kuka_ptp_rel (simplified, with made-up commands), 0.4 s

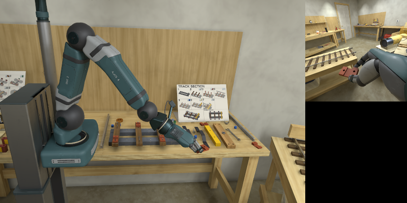R joints 22 8 132 -16 59, 566 -164 314, 65 30 -70, 42 -91 0, 14, tips 14 27 124, 15 67 125, 7 45 63. Torso joints 703. Base. Camera 321 -861 781, 9 92 -37, 100 -8 4

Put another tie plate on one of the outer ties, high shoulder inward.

PTP_REL {A1 -4.06, A2 2.68, A3 -1.09, A4 -1.57, A5 0.05}
GRIP(0.0)
SET_base({forward 0.0, left 0.0, turn_left -0.06})
